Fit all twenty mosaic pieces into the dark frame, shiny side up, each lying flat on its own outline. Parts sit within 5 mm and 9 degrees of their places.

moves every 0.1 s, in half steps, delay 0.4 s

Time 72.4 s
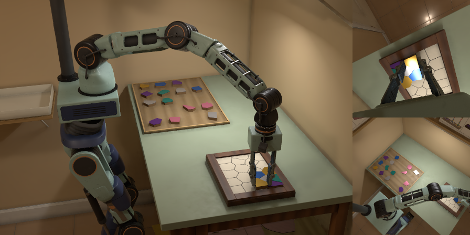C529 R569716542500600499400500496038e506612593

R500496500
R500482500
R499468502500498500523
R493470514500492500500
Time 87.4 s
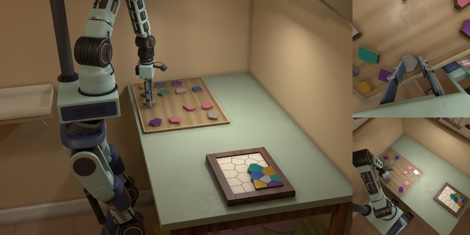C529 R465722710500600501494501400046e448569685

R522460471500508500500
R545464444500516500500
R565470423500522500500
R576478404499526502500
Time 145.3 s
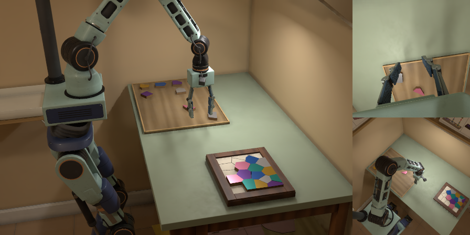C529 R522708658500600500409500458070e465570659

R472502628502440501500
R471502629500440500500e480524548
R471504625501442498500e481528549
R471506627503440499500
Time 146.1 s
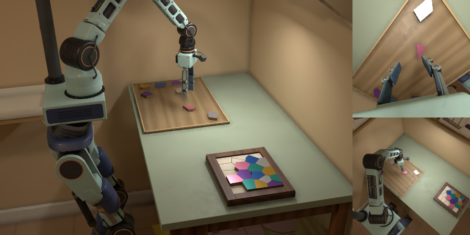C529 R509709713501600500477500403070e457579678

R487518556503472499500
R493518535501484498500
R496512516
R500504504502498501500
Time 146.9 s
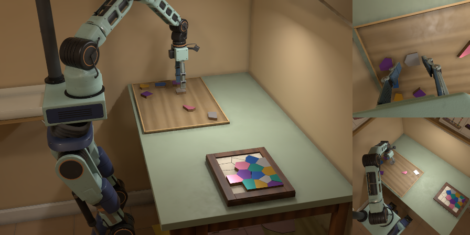C529 R502715744501600500527500404070e457592689

R497534496
R498522499
R500510500
R500504500
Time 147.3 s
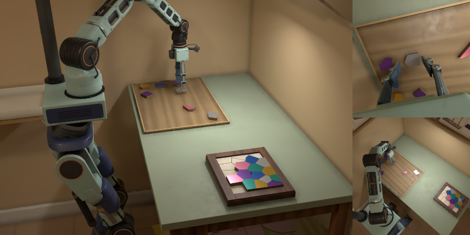C529 R502717744500600501528501404064e458594690

hold
R500500500500500500488
R500500500
hold
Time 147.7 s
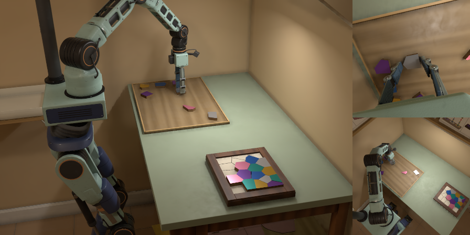C529 R501721744500600501528501404061e458596691

hold
R500498500
R500482500500500500495
R501466498
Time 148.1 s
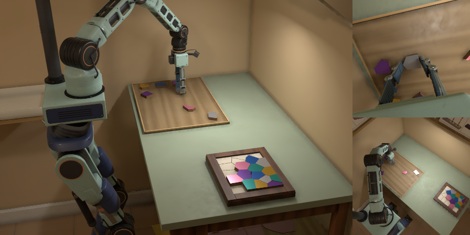C529 R501721744500600501528501404053e458596691

R504458484500504500500
R508462463500510500500
R515466431500518500500
R524470402499526502500
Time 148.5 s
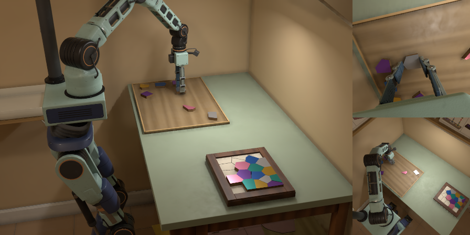C529 R501717744500600501528501404053e458593690

R528478381499530502500
R529486373499532502500
R528492372499534502500
R528496372499534502500
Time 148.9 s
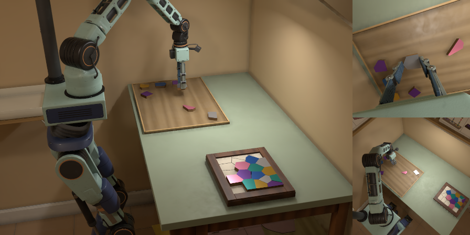C529 R505710730501600502515501401053e457583682

R529498373497534501500
R529498373497532501500
R529498373497532501500
R529500373500532500500
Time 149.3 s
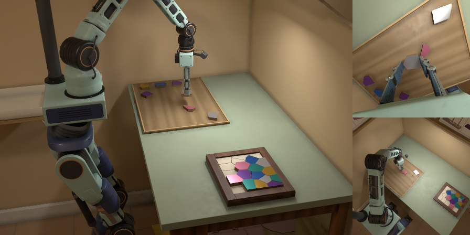C529 R511708702500600502490502401053e461573669

R529500375500534500500
R530500372498534499500
R529500373497532501500
R527500374497532501500
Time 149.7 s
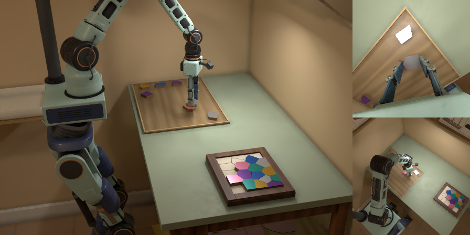C529 R518708674500600501466501406053e465569658

R529500371498534499500
R530500372500534500500
R529500373500534500500e528514454
R529502375498532499500e527518456
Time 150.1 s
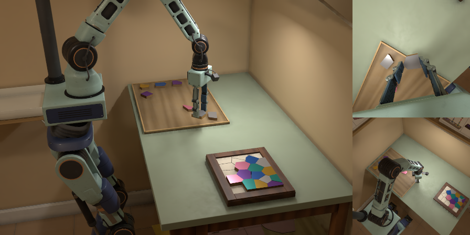C529 R524708647500600501443501418053e471569646

R529500375498532499500
R529500373498534499500
R531502374498534499500
R531504374498532499500
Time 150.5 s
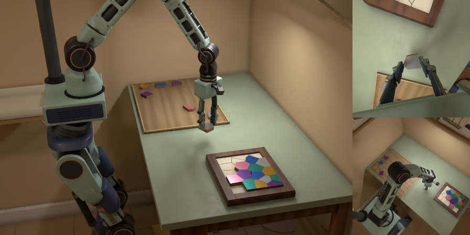C529 R531708618500600501424501435053e477571634

R529504373498532499500
R529508375498532499500
R526510394498528499500
R522514414499522497500
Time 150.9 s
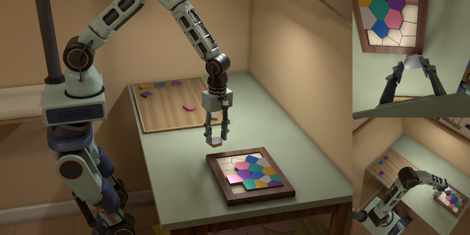C529 R537708594500600500412500453053e482575625

R514514442499514497500
R507514465498508499500
R503508486498504499500
hold
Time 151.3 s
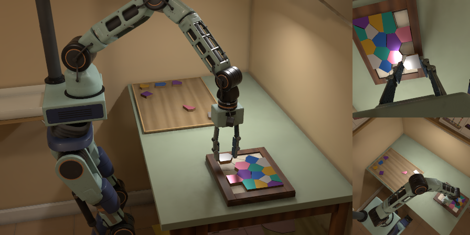C529 R543710567500600500403500475053e489587610

hold
hold
hold
hold
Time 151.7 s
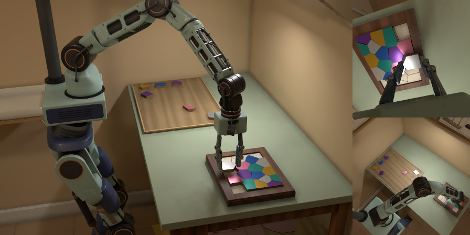C529 R544712562500600500402500479053e490589608

R506508501
R512514502
R509518500
R503516499
R504510497
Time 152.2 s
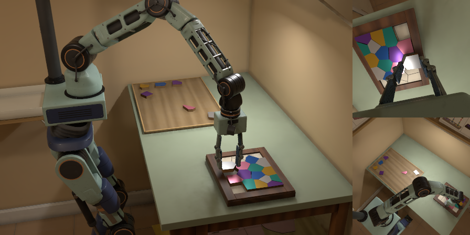C529 R544712563501600500402501479053e491590608

R508502497
R508500497
hold
R500504500
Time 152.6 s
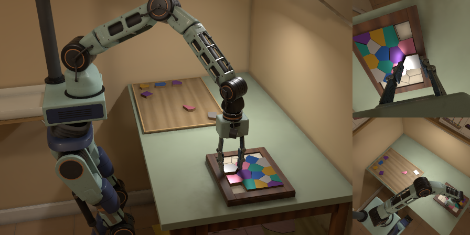C529 R546716563500600500402500479053e492593607

R500504500
hold
hold
hold
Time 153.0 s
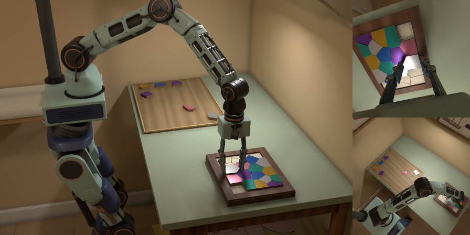C529 R547716562501600500402500479053e492594607

R500500500500500500510
R500500500500500500505
hold
hold
R500492500
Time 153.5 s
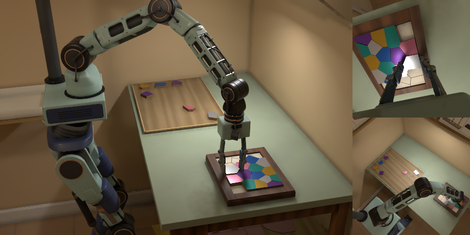C529 R547717562501600500402501479053e493594607

R500474500
R495466509500498500500
R489472521500496500500
R477482549501492503500
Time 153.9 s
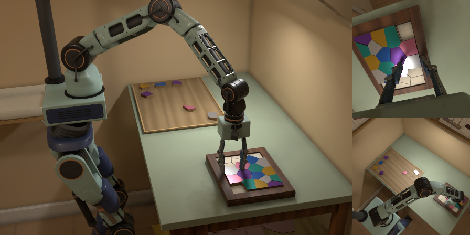C529 R547716562501600500402500479058e492594607

R463486580501488503500
R453490604500484500500
R445494616500482500500
R443498619500482500500
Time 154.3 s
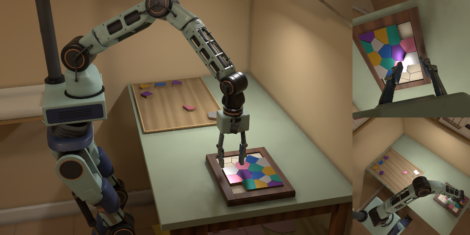C529 R546711565501600500403501477058e489587610

R445500620501482503500
R446498618501482503500
R446500618501482503500
R443500619502480501500
